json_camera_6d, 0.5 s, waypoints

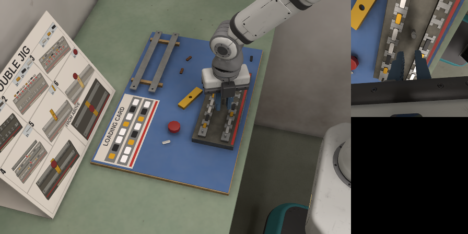R 125 -33 1213, 3 63 78, 99 -12 6, 18. Camera 991, -3 -63 -77
{"arm": {"position": [0.125, -0.033, 1.213], "rotation": [-0.134, -0.769, 0.625, 0.991, -0.120, 0.065], "gripper": 0.018}}

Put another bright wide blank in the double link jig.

{"arm": {"position": [0.071, -0.009, 1.196], "rotation": [-0.653, -0.578, 0.489, 0.757, -0.520, 0.396], "gripper": 0.018}}
